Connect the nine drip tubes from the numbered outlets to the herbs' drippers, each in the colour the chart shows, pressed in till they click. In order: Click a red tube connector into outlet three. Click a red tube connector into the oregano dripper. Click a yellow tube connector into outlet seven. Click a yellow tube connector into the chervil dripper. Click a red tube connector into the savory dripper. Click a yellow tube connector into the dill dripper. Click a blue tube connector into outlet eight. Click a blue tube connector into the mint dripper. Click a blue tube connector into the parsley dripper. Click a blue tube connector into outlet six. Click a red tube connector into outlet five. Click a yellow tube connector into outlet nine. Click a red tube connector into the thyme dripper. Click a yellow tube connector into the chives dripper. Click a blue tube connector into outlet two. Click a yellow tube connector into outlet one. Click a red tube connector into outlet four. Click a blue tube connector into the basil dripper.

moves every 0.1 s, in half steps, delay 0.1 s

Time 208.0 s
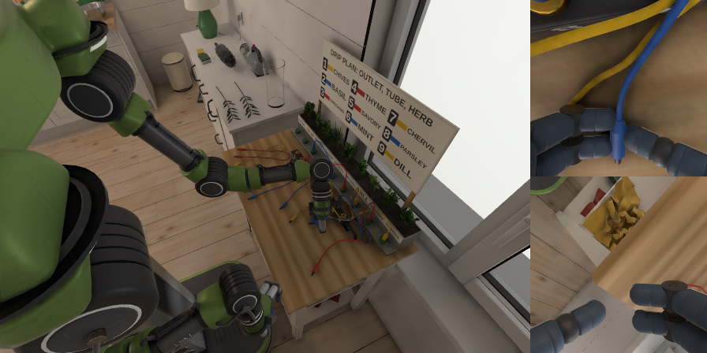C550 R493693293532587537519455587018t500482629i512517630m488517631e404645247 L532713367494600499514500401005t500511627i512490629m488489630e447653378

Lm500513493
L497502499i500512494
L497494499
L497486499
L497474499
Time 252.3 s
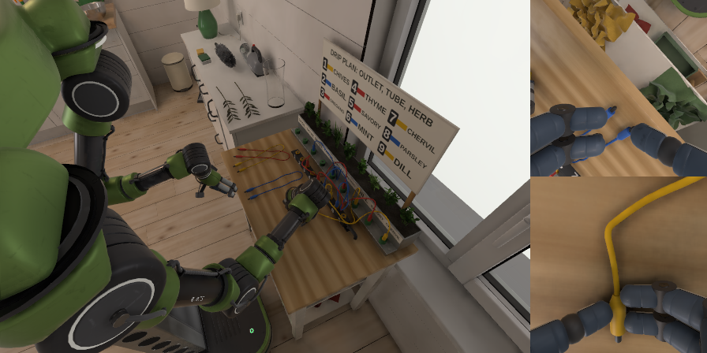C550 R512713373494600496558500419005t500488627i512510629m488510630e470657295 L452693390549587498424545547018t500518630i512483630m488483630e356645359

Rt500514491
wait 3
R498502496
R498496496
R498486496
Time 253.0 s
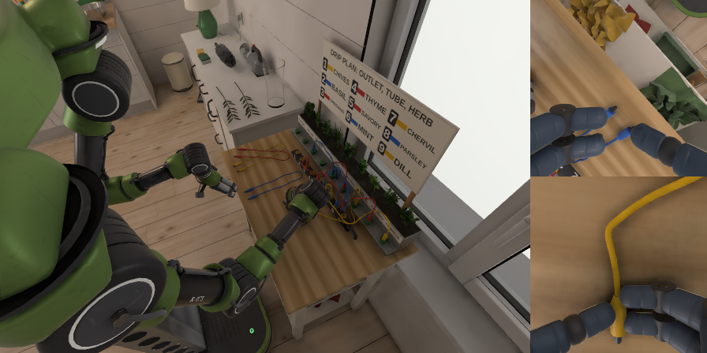C550 R512714373495600496558500419004t500489626i512509629m488510630e470657295 L452693390549587498424545547018t500518630i512483630m488483630e356645359

R499476498
R499466498
R499462498
R499460498
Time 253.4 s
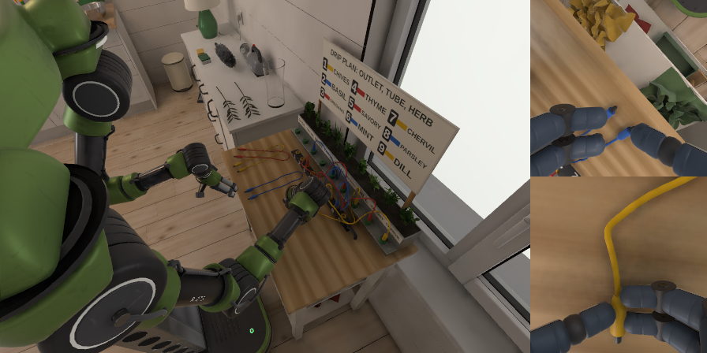C550 R512710372494600496558500419004t500489626i512510629m488510630e469657295 L452693391549587498424545547018t500518630i512483630m488483630e356645359

R499470498
hold
hold
hold
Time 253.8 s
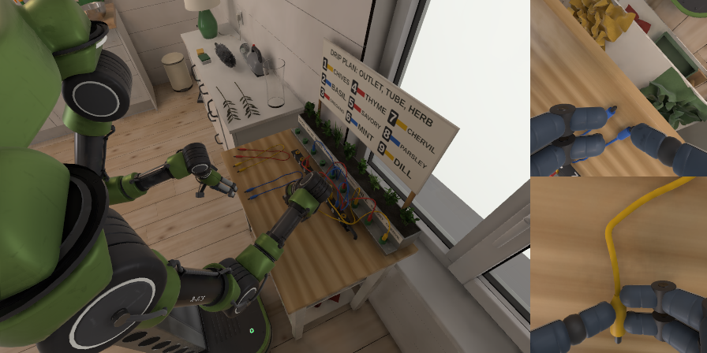C550 R512705372494600496558500419004t500489626i512510629m488510630e470657295 L452693391549587498424545547018t500518630i512483630m488483630e356645359

hold
R500468500
R500436500501498497500
R504406498511496487500
R509396495521494475500
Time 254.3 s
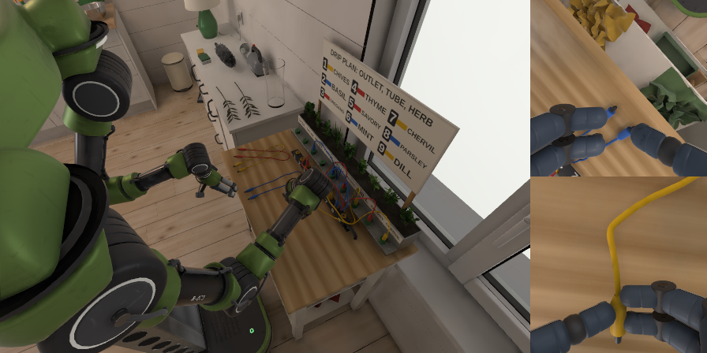C550 R513699373495600496559500419004t500489626i512510629m488510630e470657295 L452693391549587498424545547018t500518630i512483630m488483630e356645359

R536398490532494463500
R566406488537494451500
R598426484534496448500
R616446484527498449500
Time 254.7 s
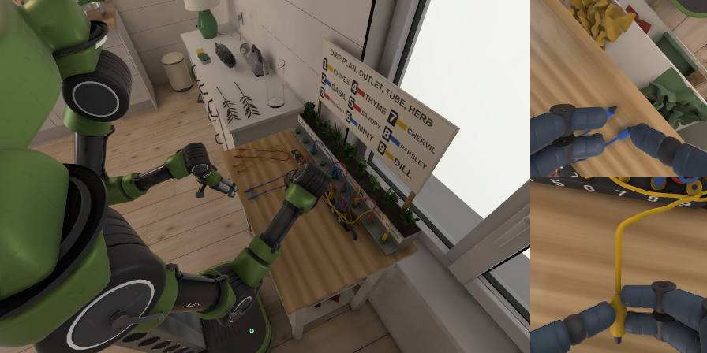C550 R520682372517597515562501421004t500489626i512510629m488510630e467658291 L452693390549587498424545547018t500518630i512483630m488483630e356645359

R614466485530498450500
R602480487535498447500
R587492488542498442500
R578502488544500438500
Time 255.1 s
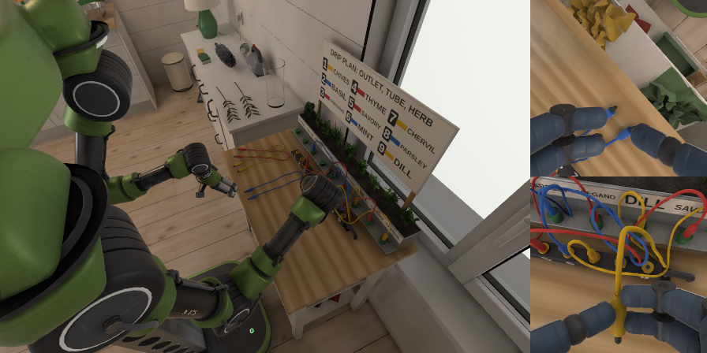C550 R542676370548580535562497422004t500489626i512510629m488510630e464660284 L452693391549587498424545547018t500518630i512483630m488483630e356645359

R572518491543502432500
R567534494540502429500
R549548494540500434500
R531554495542496439500
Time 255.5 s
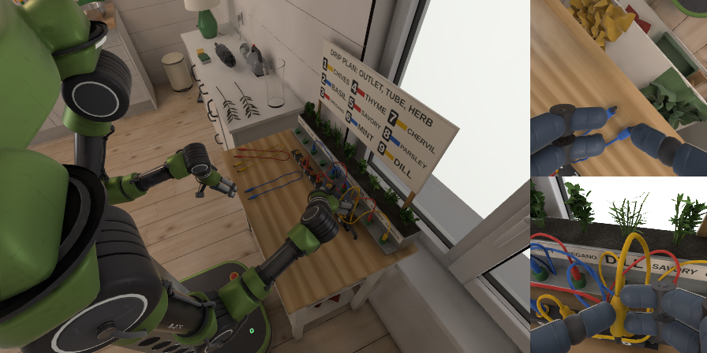C550 R554679370572546552561492421004t500489626i512510629m488510630e456661276 L452693390549587498424545547018t500518630i512483630m488483630e356645359

R515556494541500444500
R507556496535506447500
R504556495523510458500
R504556498511510474500
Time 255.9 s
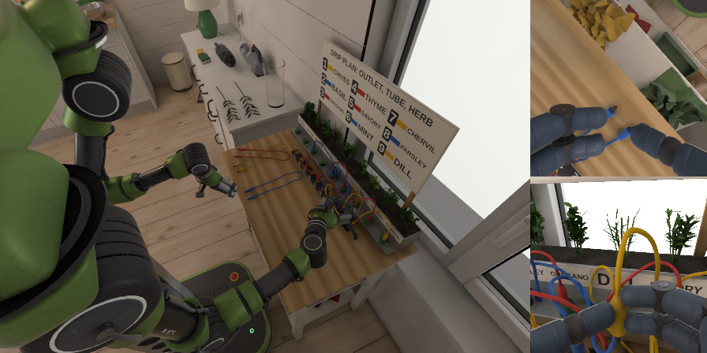C550 R556688370582511557558491419004t500489626i512510629m488510630e453662274 L452693390549587498424544547018t500518630i512483630m488483630e356645359

R504540498504508486500
hold
hold
hold
